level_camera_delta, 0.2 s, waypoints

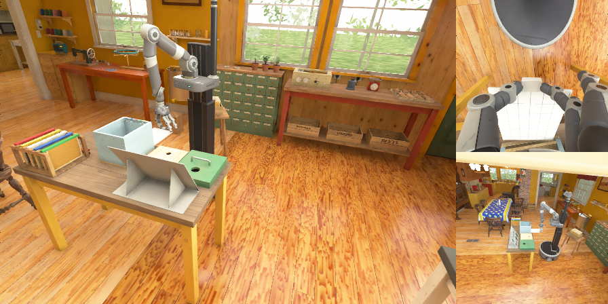R -475 795 1775, 8 100 -5, 88 -9 -47, 33, tips 0 -30 175, 30 96 176, 0 26 177, -30 95 177. Base. Camera 844, 2 49 87, 100 -4 0

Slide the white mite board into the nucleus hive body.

R500503493499498505485t500524491i500500500m500464484r500500500 B500500500
